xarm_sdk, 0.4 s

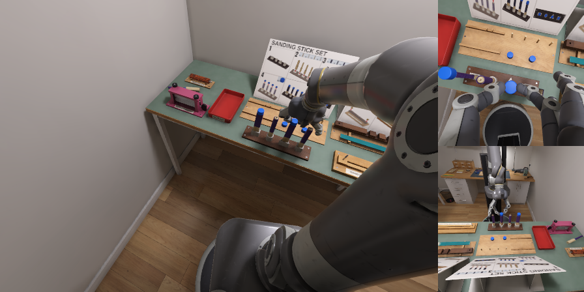R 553 -67 175, 44 -7 -90, -15 -99 0, 20, tips 0 -23 175, 30 94 177, 0 20 177, -30 93 177. Base. Camera 11 166 714, 57 8 -82, 13 -99 0
arm.set_servo_cartesian([552.9, -67.4, 175.3, 179.8, -26.2, -8.3])
arm.set_gripper_position(114)
arm.move_thumb(0.0, -23.3, 175.1)
arm.move_index(30.3, 93.7, 176.6)
arm.move_middle(0.0, 20.4, 177.4)
arm.move_ring(-30.3, 93.5, 176.6)
base.move(0.0, 0.0, 0.0)

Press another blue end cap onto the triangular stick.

arm.set_servo_cartesian([553.0, -67.2, 164.8, 179.8, -26.1, -8.3])
arm.set_gripper_position(27)
arm.move_thumb(0.0, -4.1, 167.0)
arm.move_index(30.3, 94.7, 176.6)
arm.move_middle(0.0, -9.6, 163.4)
arm.move_ring(-30.3, 94.5, 176.6)
